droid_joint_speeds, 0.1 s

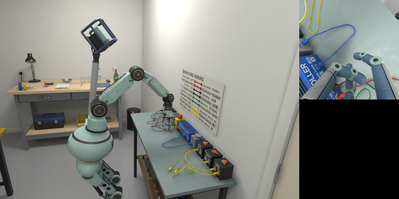R joints -4 35 92 -29 56 -89, 502 -61 92, -9 -40 -91, -38 86 -34, 31, tips 0 28 102, 18 11 146, -18 11 146. Torso joints 266. Base. Camera -6 -1339 795, 25 92 -32, 97 -25 3

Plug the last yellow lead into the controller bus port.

[0.38, 0.05, -0.05, -0.03, 0.10, 0.31, 0.79, 0.000, 0.000, 0.000, 0.000, 0.000, 0.000, 0.000, 0.000, 0.000, 0.000, 0.000, 0.000, 0.00]
